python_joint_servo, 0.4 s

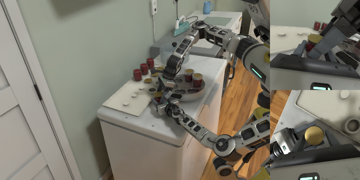R joints 105 62 -118 115 -108 58 50, 470 -257 912, 38 7 -92, 17 -99 0, 69. L joints 48 -3 -78 65 -20 2 -114, 477 -261 897, 37 -92 -9, -93 -37 0, 59. Torso joints 402. Base. Camera 566 759 1619, 3 -84 -54, -99 3 -10
right.servo_j([1.826, 1.076, -2.057, 2.012, -1.887, 1.005, 0.872])
right.gripper.move(0.069)
left.servo_j([0.838, -0.055, -1.362, 1.141, -0.341, 0.036, -1.997])
left.gripper.move(0.059)
torso.move(0.402)
base.move(0.000, 0.000, 0.000)

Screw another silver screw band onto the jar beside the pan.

right.servo_j([1.891, 1.104, -2.009, 2.002, -1.750, 1.070, 0.696])
left.servo_j([0.838, -0.055, -1.361, 1.142, -0.341, 0.036, -1.998])
left.gripper.move(0.048)
